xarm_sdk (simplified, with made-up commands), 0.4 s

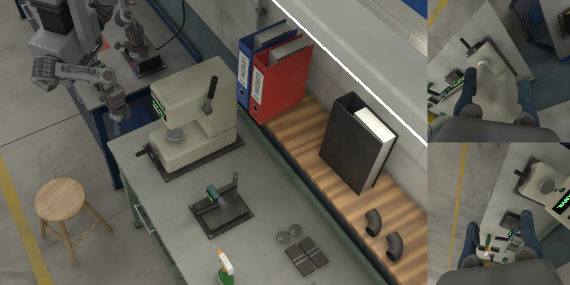R 390 -266 514, 0 0 -100, 0 100 0, 72. L 305 64 514, 0 0 -100, 0 100 0, 72. Base. Camera 1173 -1263 2021, -22 56 -80, 93 36 0
right.set_servo_cartesian([390.4, -265.8, 514.3, 180.0, 0.0, -180.0])
right.set_gripper_position(850)
left.set_servo_cartesian([304.8, 63.7, 514.0, 180.0, 0.0, -180.0])
left.set_gripper_position(850)
base.move(0.0, 0.0, 0.0)

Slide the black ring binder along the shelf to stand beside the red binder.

right.set_servo_cartesian([394.1, -278.3, 534.2, 167.5, 2.5, -193.5])
left.set_servo_cartesian([304.9, 63.7, 514.9, 180.0, 0.0, -180.0])
